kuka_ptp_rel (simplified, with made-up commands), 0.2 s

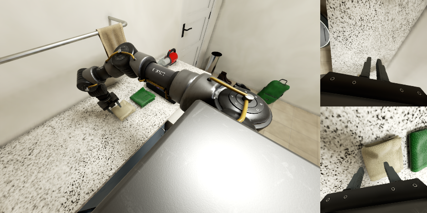R joints 90 5 -120 59 -71 11 -33, 621 -177 317, 0 -15 -99, -3 -99 15, 58. L joints 123 58 -117 142 -63 -15 84, 457 294 518, 47 -17 -87, 88 11 46, 16. Torso joints 806. Base. Head -48 52. Camera 100 -57 908, 41 -46 -79, -74 -67 0

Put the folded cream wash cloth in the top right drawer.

R: PTP_REL {A1 0.05, A2 0.33, A3 0.11, A4 0.45, A5 0.07, A6 -0.18, A7 0.10}
L: PTP_REL {A1 0.13, A2 -0.37, A3 0.03, A4 0.25, A5 -0.13, A6 -0.06, A7 0.59}
